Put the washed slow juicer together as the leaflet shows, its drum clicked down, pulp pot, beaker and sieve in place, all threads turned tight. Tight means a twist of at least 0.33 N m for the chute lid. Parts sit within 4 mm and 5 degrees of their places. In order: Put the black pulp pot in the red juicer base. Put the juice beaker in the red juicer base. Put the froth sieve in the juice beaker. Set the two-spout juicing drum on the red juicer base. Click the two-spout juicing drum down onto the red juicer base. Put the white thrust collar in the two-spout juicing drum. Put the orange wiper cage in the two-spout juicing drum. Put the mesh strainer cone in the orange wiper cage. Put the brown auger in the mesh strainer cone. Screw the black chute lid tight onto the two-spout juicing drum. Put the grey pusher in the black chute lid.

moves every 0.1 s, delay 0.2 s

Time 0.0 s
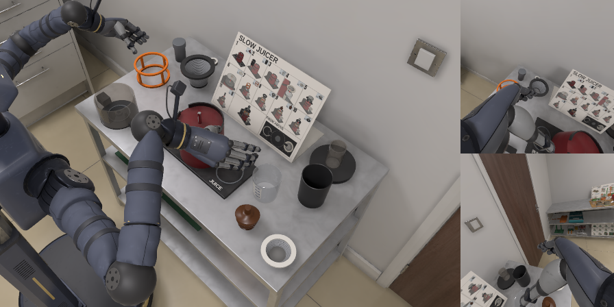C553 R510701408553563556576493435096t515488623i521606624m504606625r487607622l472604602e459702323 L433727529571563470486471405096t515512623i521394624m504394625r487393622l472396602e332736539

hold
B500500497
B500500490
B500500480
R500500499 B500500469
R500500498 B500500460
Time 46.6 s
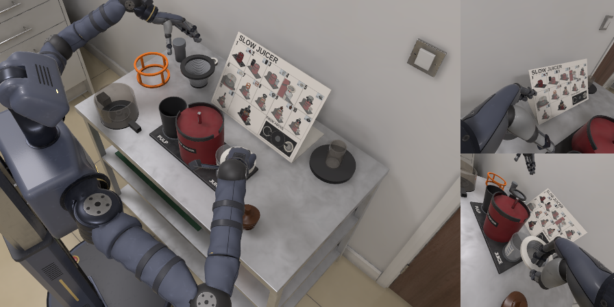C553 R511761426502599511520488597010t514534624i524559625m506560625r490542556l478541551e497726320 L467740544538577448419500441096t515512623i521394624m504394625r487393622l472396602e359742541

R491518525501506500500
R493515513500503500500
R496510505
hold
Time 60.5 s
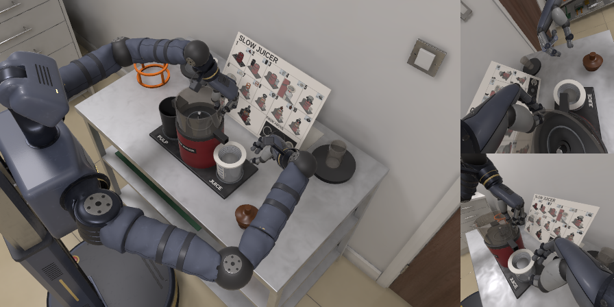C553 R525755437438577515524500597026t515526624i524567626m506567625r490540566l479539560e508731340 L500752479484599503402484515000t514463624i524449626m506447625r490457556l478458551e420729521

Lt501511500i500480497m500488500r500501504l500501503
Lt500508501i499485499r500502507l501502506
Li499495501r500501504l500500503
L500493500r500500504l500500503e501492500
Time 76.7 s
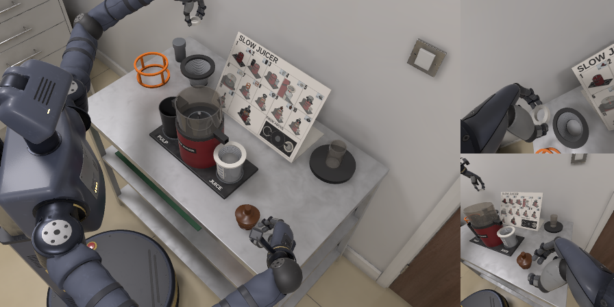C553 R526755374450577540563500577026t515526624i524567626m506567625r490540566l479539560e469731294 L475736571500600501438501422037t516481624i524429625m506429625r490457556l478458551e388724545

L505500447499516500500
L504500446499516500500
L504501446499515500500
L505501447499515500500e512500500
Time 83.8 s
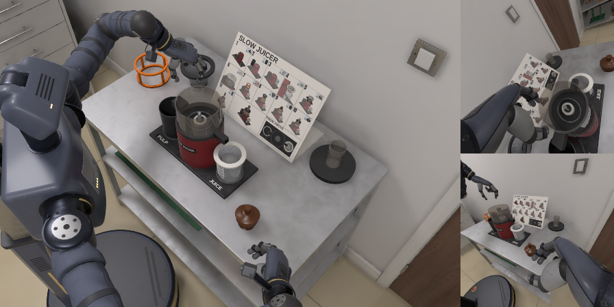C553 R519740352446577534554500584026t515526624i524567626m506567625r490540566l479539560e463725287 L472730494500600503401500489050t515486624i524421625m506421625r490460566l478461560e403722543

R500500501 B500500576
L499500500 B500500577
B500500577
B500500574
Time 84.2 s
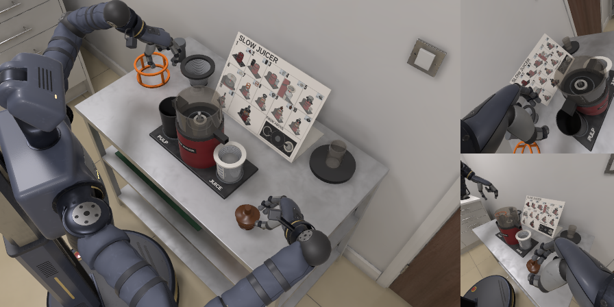C553 R528740382440577522534500594026t515526624i524567626m506567625r490540566l479539560e487725307 L451730511500600502405500467050t515486624i524421625m506421625r490460566l478461560e372722544

B500500569
B500500563
B500500555
R500500499 B500500545
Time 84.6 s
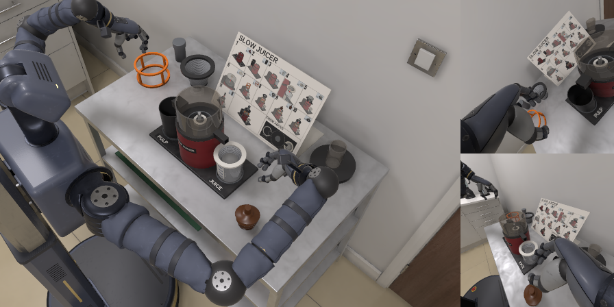C553 R529740415436577508512500599026t515526624i524567626m506567625r490540566l479539560e506725333 L425730523499600502415501447050t515486624i524421625m506421625r490460566l478461560e341722538

L501500499 B500500534
R500500498 B500500522
R501500498 B500500510
R501500498 L502500499
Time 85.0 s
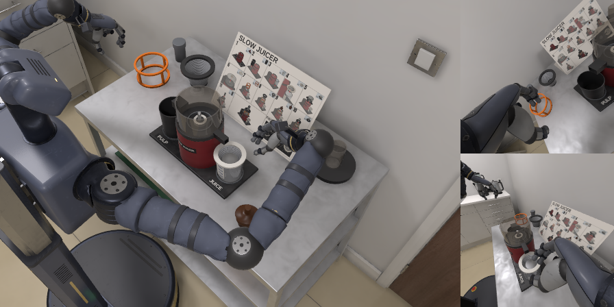C553 R526740436436577498498500600026t515526624i524567626m506567625r490540566l479539560e514725351 L408730528499600502423501436050t515486624i524421625m506421625r490460566l478461560e323722531

hold
hold
hold
hold
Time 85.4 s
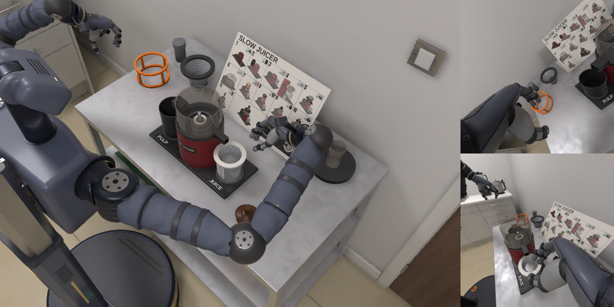C553 R525740437436577497496500600026t515526624i524567626m506567625r490540566l479539560e515725353 L406730528499600502425501434050t515486624i524421625m506421625r490460566l478461560e321723530

Lt500502501i500497501m500499501
Lt499509501i499489501m500493501r500502508l501501503
Lt500518501i498482501m499484502r499494534l502502519
Lt500522498i497482499m498478500r497462553l498482543
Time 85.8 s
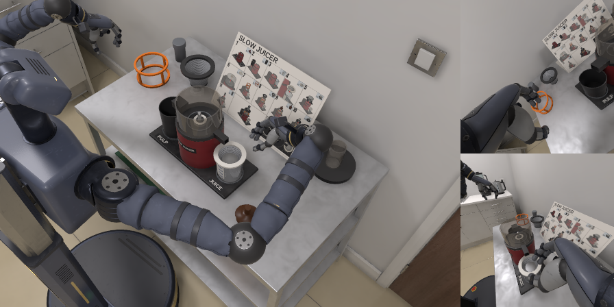C553 R525740438436577497496500600026t515526624i524567626m506567625r490540566l479539560e515725353 L406730528499600502424501434051t515486624i524421625m506421625r490460566l478461560e321722530

Lt500518497i498485497m498480499r498437545l493447543
Lr499448523l490437523
Li500495499r500466502l495457502
Lr500486498l500482494
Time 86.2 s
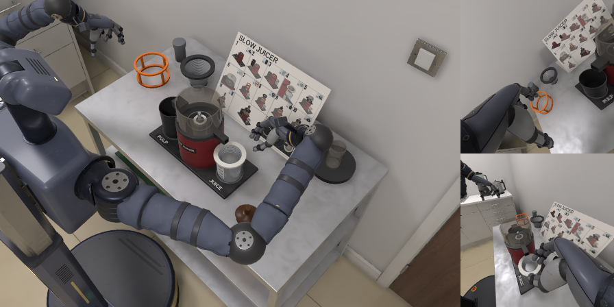C553 R525740437436577498496500600026t515526624i524567626m506567625r490540566l479539560e515725353 L406730528499600502424501434089t515506625i522401626m505402627r488442612l479457593e321722530

Ll501493497
hold
hold
Ll500498499
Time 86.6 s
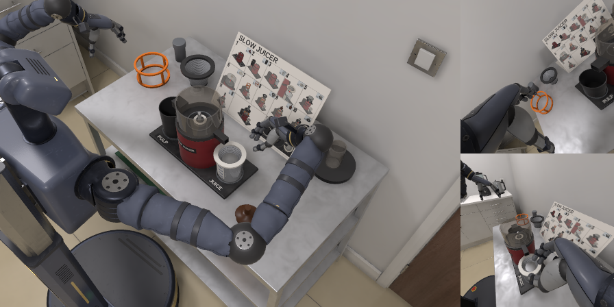C553 R525740437436577498496500600026t515526624i524567626m506567625r490540566l479539560e515725353 L406730528499600502424501434096t515512623i521394624m504394625r487394622l472400604e321722530

hold
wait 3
L502508507500502500500t500489502i500504501m500505500r500505500l500503502
L505516515500505499500t500483502i500512501m500512500r500512500l501509505
L508525524500507499500i500515501m500512500r500512500
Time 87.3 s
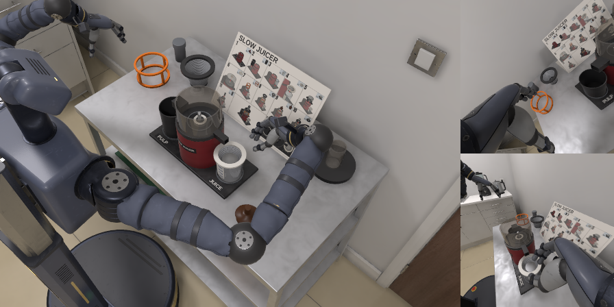C553 R525740437436577498496500600026t515526624i524567626m506567625r490540566l479539560e515725353 L406730528499600502424501435096t515512623i521394624m504394625r487393622l472396602e321722530

L510531530500509498500t500495500i500511500m500512500r500511500l500509504
L512535534501510498500t500498500i500504500m500505500r500505500l500502501
L512537535501511498500i499500500m499500500r500504500l500503501
L513538536501511498500t500493500i500502500m500499500
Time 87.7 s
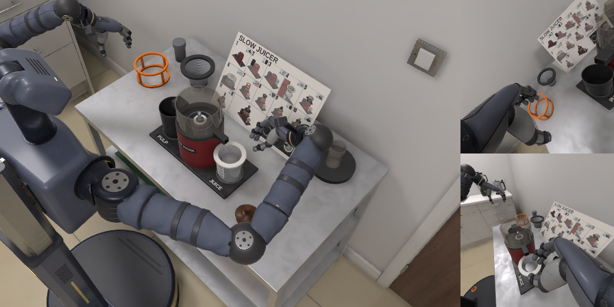C553 R525740437436577498496500600026t515526624i524567626m506567625r490540566l479539560e515725353 L410742539501600502417502444073t515497625i521410625m504408625r488408622l472406607e318728529

L513538537501511498500t500501500i500499500
L513538536501511497500t500496500i500502500m500503500
L513538536500511497500t500502500i500500499
L512538536500510498500i500501500
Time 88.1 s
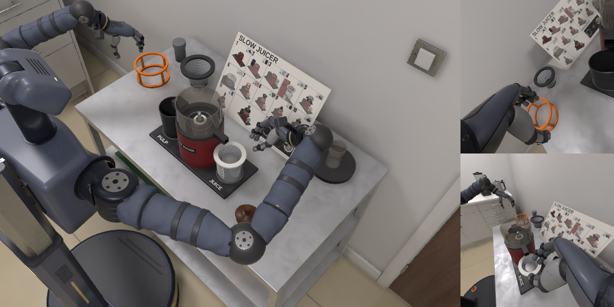C553 R525740437436577498496500600026t515526624i524567626m506567625r490540566l479539560e515725353 L416758555503600502409504459071t515495625i521410626m504408625r488410622l472408608e317735528

L512537536501510498500
L512535533501510498500e521512504
L511531530501509498500
L509523523501507498500
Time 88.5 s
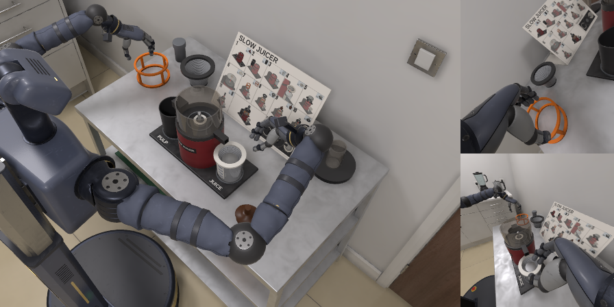C553 R525740437436577498496500600026t515526624i524567626m506567625r490540566l479539560e515725353 L421774570507600501404507474070t515495625i521411625m504410625r488410622l472408608e324742529

L506517516501505499500
L503509508
hold
hold
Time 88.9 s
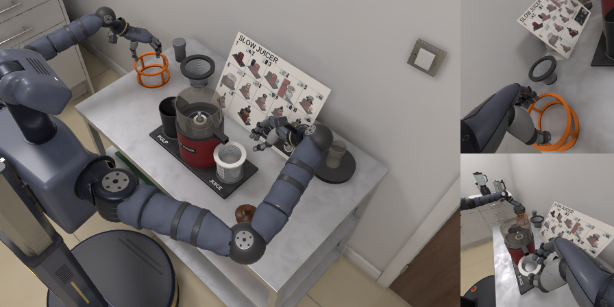C553 R525740438436577498496500600026t515526624i524567626m506567625r490540566l479539560e515725353 L424784580508600501402508483070t515495625i521411626m504410625r488410622l472408608e333746530

hold
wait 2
L499500500
hold
hold
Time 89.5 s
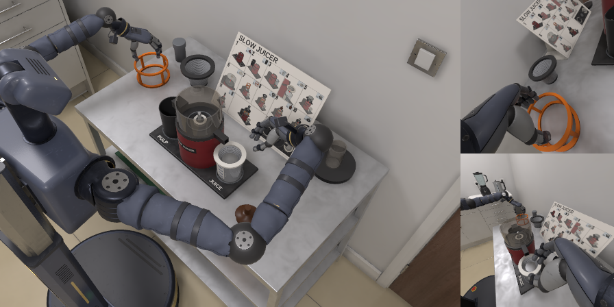C553 R525740437436577497496500600026t515526624i524567626m506567625r490540566l479539560e515725353 L425784580508600502402509483070t515495625i521411626m504410625r488410622l472408608e333747530

hold
L500507500
L501514499
L502519499
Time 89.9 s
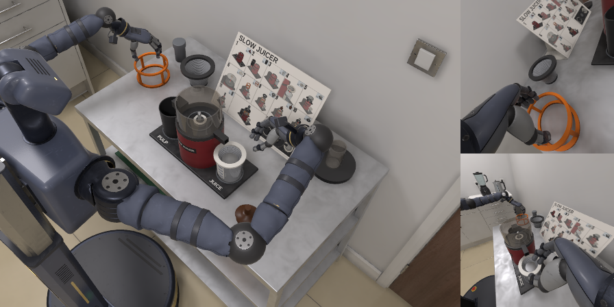C553 R525740437436577497496500600026t515526624i524567626m506567625r490540566l479539560e515725353 L424784580508600502402509483070t515495625i521411626m504410625r488410622l472408608e333747530

L502521499
L501520500
L500517500
L500513500
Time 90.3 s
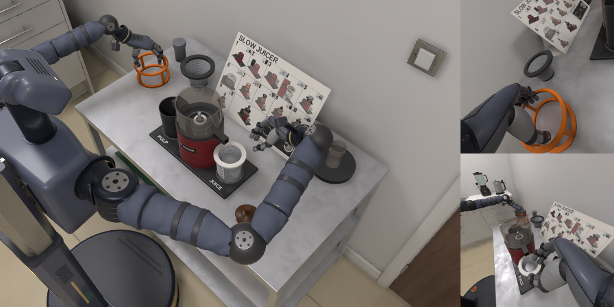C553 R525740437436577497496500600026t515526624i524567626m506567625r490540566l479539560e515725353 L425793579508600502402509483070t515495625i521411626m504410625r488410622l472408608e334750530

L501509500
L500505500500501500500
hold
hold
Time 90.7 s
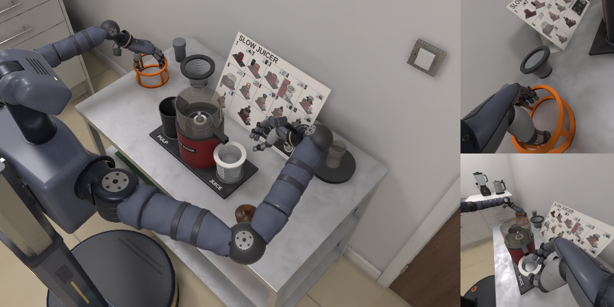C553 R525740437436577498496500600026t515526624i524567626m506567625r490540566l479539560e515725353 L425798579508600502402509483070t515495625i521411626m504410625r488410622l472408608e334752529

hold
L500499500t500510500i500491500m500491500r500491500l500494498
Lt500517499i500483499m500483500r500484500l500488495
L500499500r500487500l500488494
Lt502513497m500489499r500491499l499490495
Lt503514496m500491499r500494499l498491495
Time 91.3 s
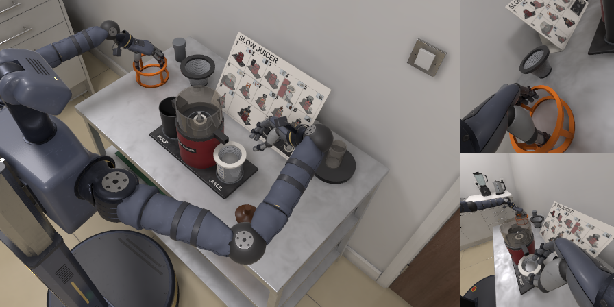C553 R525740437436577498496500600026t515526624i524567626m506567625r490540566l479539560e515725353 L425798579508600502402509484079t514500625i521406626m504406626r488405622l473406607e335752529

L500498500t504517495m500490498r499494499l497491495
L500490499t505519494r499494499l497490494
L501480498t506523493m499490497l497490494
L504468494t507526492m499489497r499495498l496489493
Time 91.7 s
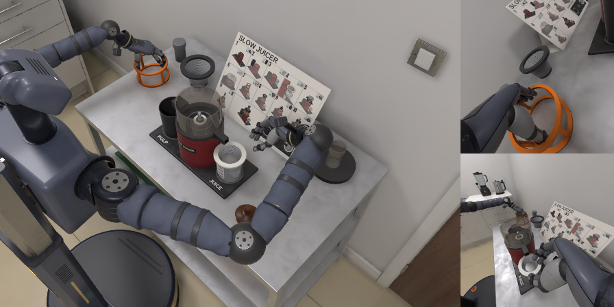C553 R525740437436577498496500600026t515526624i524567626m506567625r490540566l479539560e515725353 L425798579508600501402508484088t512500626i521396625m504398627r488395622l474401605e335752529

L508461487t508529490m499488496r499495498l496488493e498483505
L512459479499500501500t509530489m499487496
L514460473499500503500t510531488m499486496r499494498l495487492
L516460471t510532487m499485496l495486491
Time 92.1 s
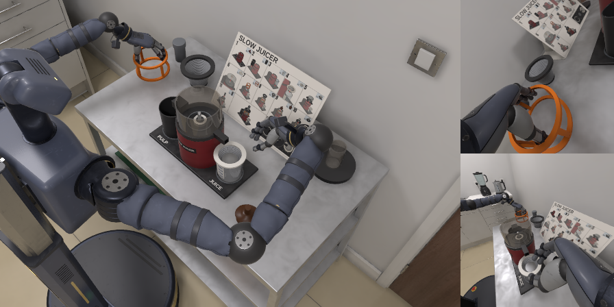C553 R525740438436577497496500600026t515526624i524567626m506567625r490540566l479539560e515725353 L427785576509600502402509484089t511501626i521396625m504398626r488395622l474400605e334748530

L517460471500500502500t511533486m499484496r498493497l494485490
L517460471499500502500t512534485m499483496l494484489
L517460471499500502500t513535484m499482495
L517461471500500502500t513537483m498482495r498492497l493483489
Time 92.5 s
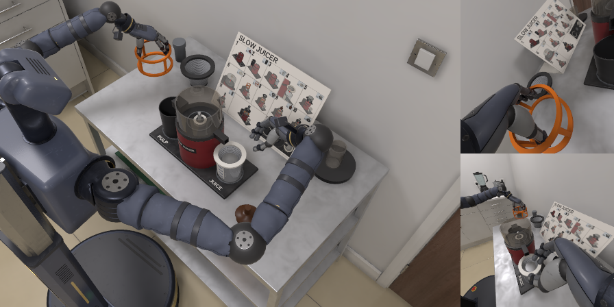C553 R525740437436577497496500600026t515526624i524567626m506567625r490540566l479539560e515725353 L434768564505600501402505483091t511503625i521396625m504399626r488395622l474400605e336741532

L517461470500500502500t514537483m498482494l493482487
L517460470499500502500t514536483m498481494l492482487e523477504
L517460470499500502500t514537483r498492497l493483488
L518463469499501503500m498480494r497492497l492483488
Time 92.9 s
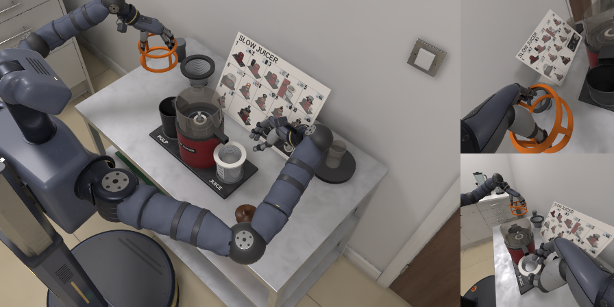C553 R525740437436577497496500600026t515526624i524567626m506567625r490540566l479539560e515725353 L441751552502600501401502483092t513503625i521396625m504397626r488395622l474400604e344734534

L519465467m498480493r497491497l492482487
L520468465500500502500t514539482m499480493
L521472462500500502500m499480492l493484490
L523477460500500503500t512537482m499477492r498490497l498497499
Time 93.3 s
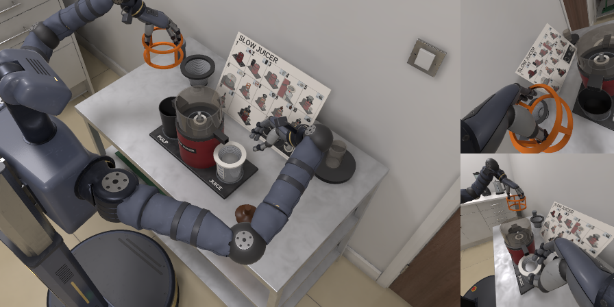C553 R525740437436577497496500600026t515526624i524567626m506567625r490540566l479539560e515725353 L449735538499600499401499484090t513501626i521396625m504396626r487394622l473399602e356724535

L524481459499500503500m499475492r497488496l504508507
L524486457499500502500t508536482m498472491r497485495l505509507
L525491456500500502500t507535483m498470491r496484495l503506505e531484488
L525495455500500502500m498469490r496484494l501502502e531484486
